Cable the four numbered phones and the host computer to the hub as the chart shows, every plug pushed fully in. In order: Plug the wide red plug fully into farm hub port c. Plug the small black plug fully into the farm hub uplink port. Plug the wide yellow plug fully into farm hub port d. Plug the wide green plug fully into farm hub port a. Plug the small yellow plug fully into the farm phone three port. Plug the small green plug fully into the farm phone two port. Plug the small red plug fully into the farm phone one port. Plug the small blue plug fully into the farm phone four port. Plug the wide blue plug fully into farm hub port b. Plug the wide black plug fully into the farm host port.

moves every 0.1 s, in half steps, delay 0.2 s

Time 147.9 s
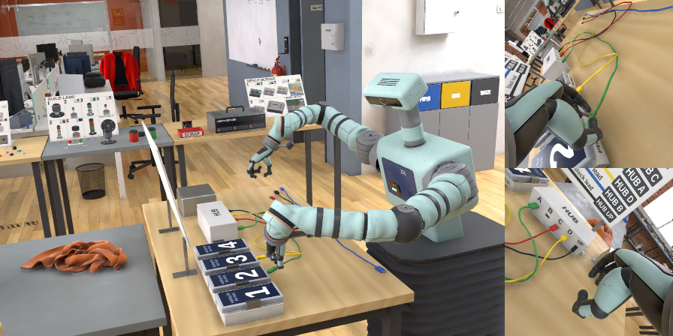C516 R496638706500600500404500472014t514520591i514559592m505537562e562594774 L503657569503600501530500405005t514474590i515448592m505464562e579620543

L492496500508478482500
L492496500508478482500e476508524
L493498501506482486500
L499500501503488489500
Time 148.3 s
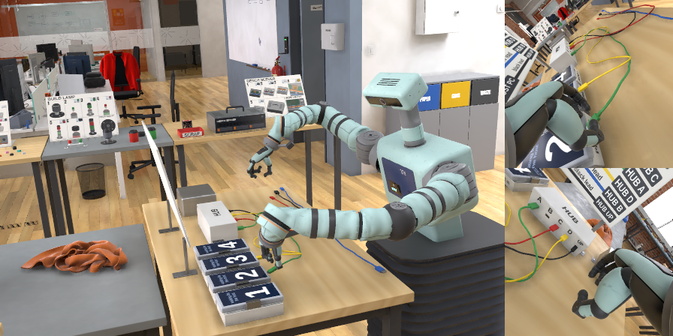C516 R496638706500600500404500472014t514520591i514559592m505537562e562594774 L501656570515599508544501410009t514476590i515445592m505464562e575619546

L503500500503494495500e489510512
L504504502501498499500
L504508502
L506508500
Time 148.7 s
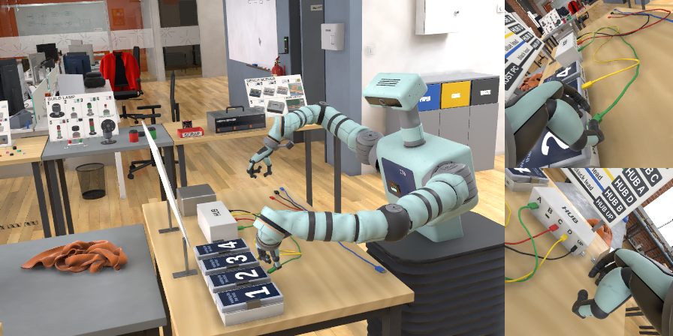C516 R496638706500600500404500472014t514520591i514559592m505537562e562594774 L500657570521597513551501414009t514476590i515445592m505464562e573621548

L507508502
L505506503
L504504502
hold
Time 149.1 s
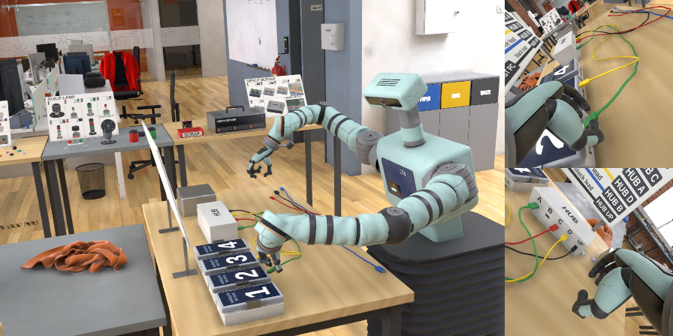C516 R496638706500600500404500472014t514520591i514559592m505537562e562594774 L501660570521597513551500414009t514476590i515445592m505464562e574622548

hold
L503498500
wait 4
L506496500
hold
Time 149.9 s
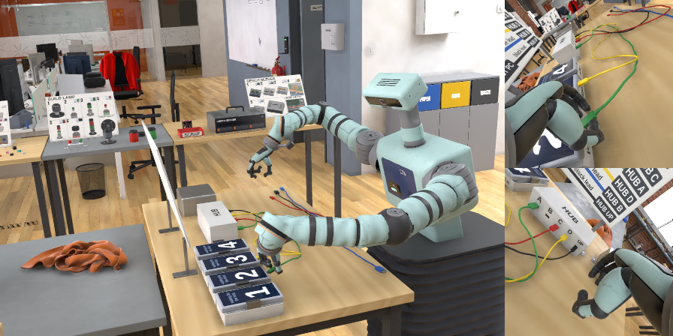C516 R496638706500600500404500472014t514520591i514559592m505537562e562594774 L501660570521597513551500414009t514476590i515445592m505464562e574623548

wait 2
Lt500495500i500505500
L504498499
Li500505500
Li501505500
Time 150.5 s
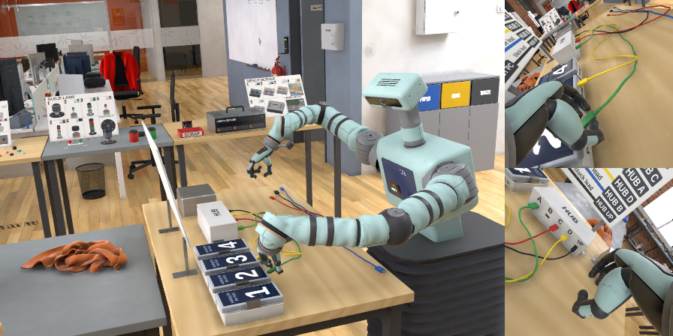C516 R496638706500600500404500472014t514520591i514559592m505537562e562594774 L501660570521597513551500414008t514476590i515446592m505464562e574623548

Lt500502499i500502499
Lt500497498i501505497m500500498
Lt501493495i502508494m500500497
Lt502491495i502508495
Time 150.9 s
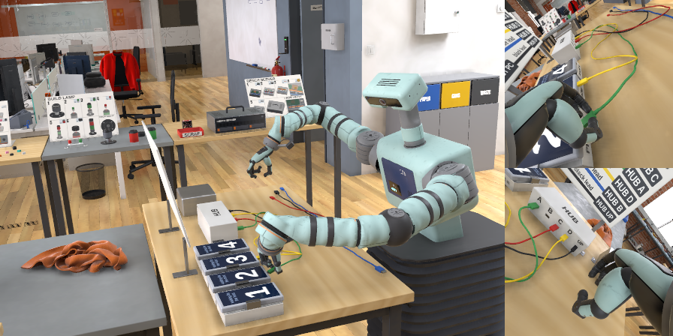C516 R496638706500600500404500472014t514520591i514559592m505537562e562594774 L501660570521597513551501414003t514473591i515450592m505464562e574623547

Lt502490495i502510495m500500497
Lt501490496i501509496m500500497
hold
Lm500500497
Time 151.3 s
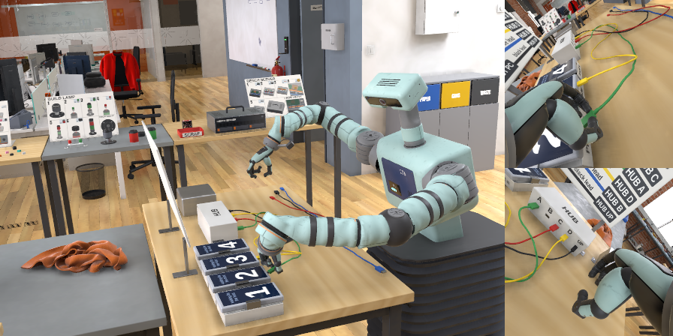C516 R496638706500600500404500472014t514520591i514559592m505537562e562594774 L501660570521597513551500414002t515473589i516451591m505464559e574623547

hold
L504498499499502501500t502485492i503513492m500500497
L504498499497506505500t502484491i503514491
L503500497495510510500t502483491i503516491
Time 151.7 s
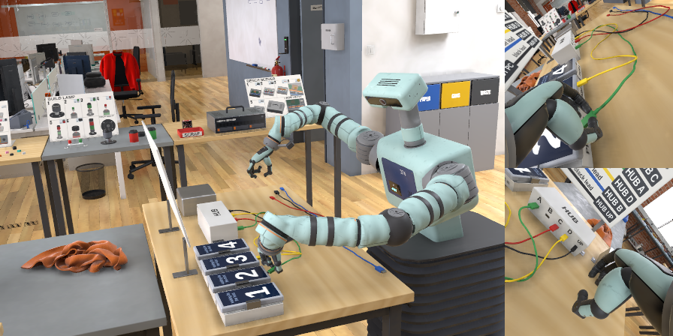C516 R496638706500600500404500472014t514520591i514559592m505537562e562594774 L501660570521597513551500414002t515472590i516451591m505463556e574623547

L504500496495512512500m500499499
L506500497494514514500
L506500497494516514500
L506500497495518515500
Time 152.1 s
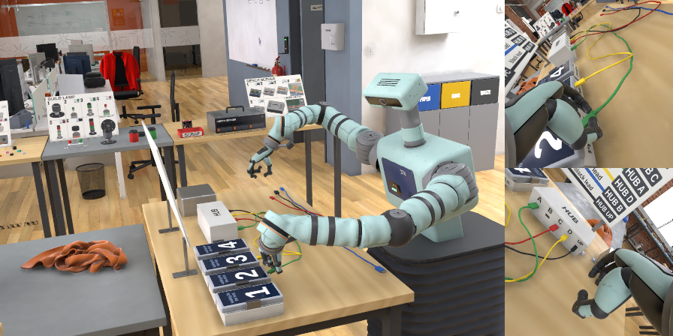C516 R496638706500600500404500472014t514520591i514559592m505537562e562594774 L501661570515598508545501411002t515472591i516452592m505463554e575624546

L506502497495516515500
L506502497495514512500
L504500499495510510500
L504498499497506505500
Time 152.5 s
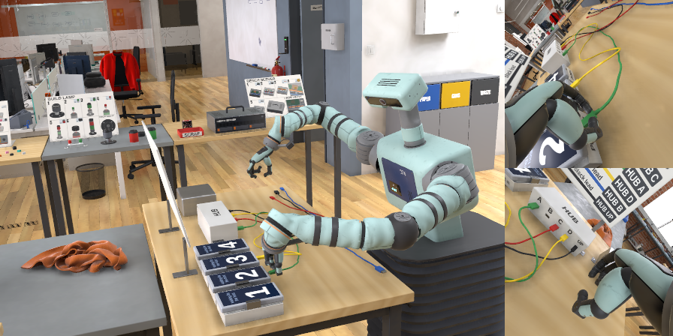C516 R496638706500600500404500472014t514520591i514559592m505537562e562594774 L502662569504600502533501406002t515472591i516452592m505463553e577625545

hold
hold
L503498500507500502500i503516489m500500499
L503498500514498504500
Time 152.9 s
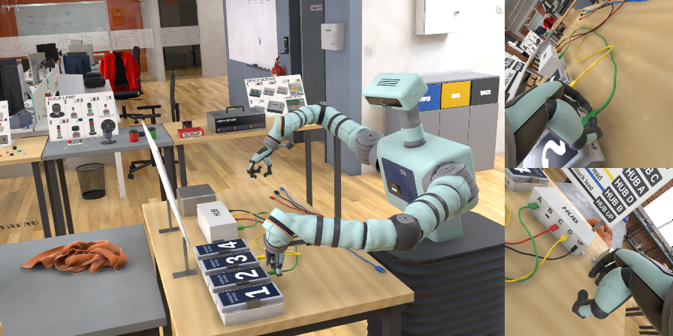C516 R496638706500600500404500472014t514520591i514559592m505537562e562594774 L502662569500600500528500404002t515472591i516452592m505463553e578626544

L500498500
L499496499503498500500
L499496499
L496498498
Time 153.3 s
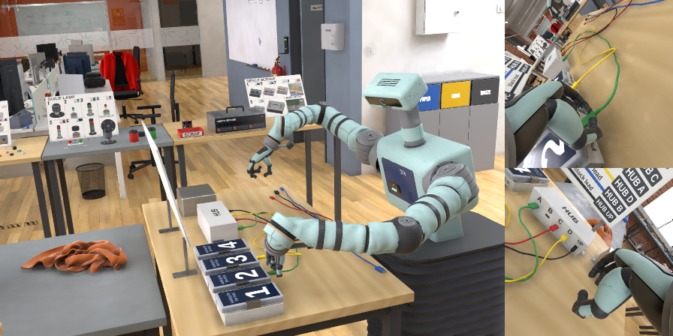C516 R496638706500600500404500472014t514520591i514559592m505537562e562594774 L502662569498600506529506405002t515472591i515452592m505463553e579627543

L495498497500502500500
L493498495500504500500
hold
hold
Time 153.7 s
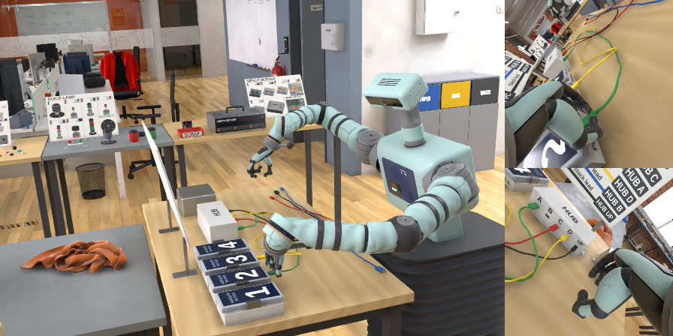C516 R496638706500600500404500472014t514520591i514559592m505537562e562594774 L501662569498600506529506404002t516472591i515452592m505463552e578627544

hold
Lt500481488i504517487
L495498494i504518487
hold
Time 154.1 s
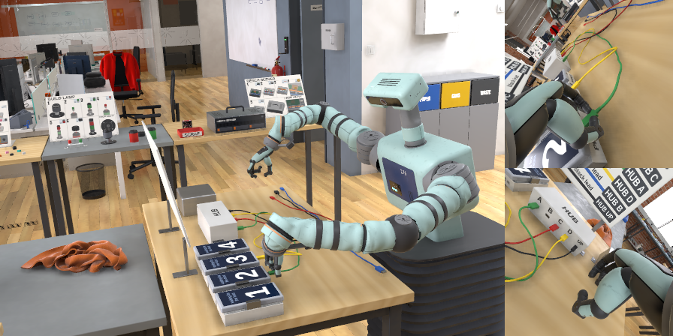C516 R496638706500600500404500472014t514520591i514559592m505537562e562594774 L501662569499600506528506404002t517472591i515452592m505463552e577627545

L493498493
L492498494
L492498494
hold
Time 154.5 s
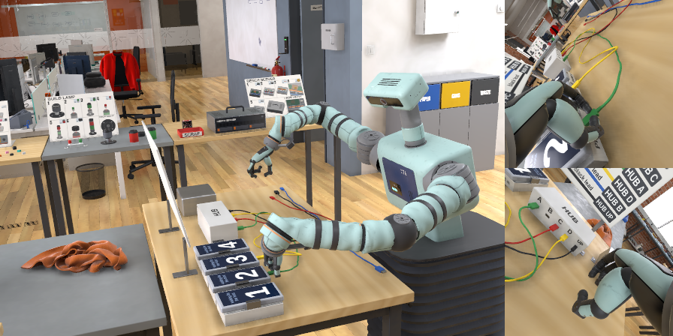C516 R496638707500600500404500472014t514520591i514559592m505537562e562594774 L500662569498600506528506404002t517472591i516452592m505463552e576627546

hold
hold
L500496494t499485491i503515490
L502496496t500495497i501506497
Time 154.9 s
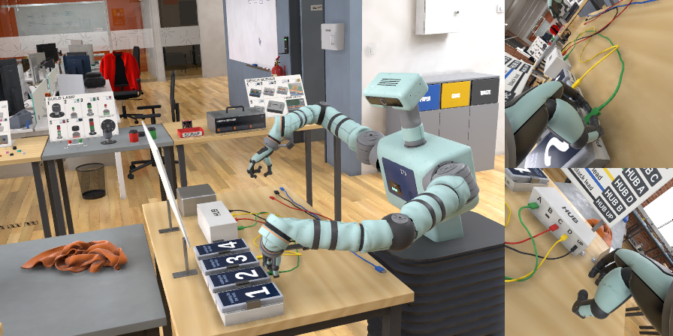C516 R496638706500600500404500472014t514520591i514559592m505537562e562594774 L499662568499600506528506404002t517472591i516452593m505463552e575626547

L503496497t500501500i500499500
L504496496t500502500
Lt500503500i500498500
L506496500t500503500i500498499
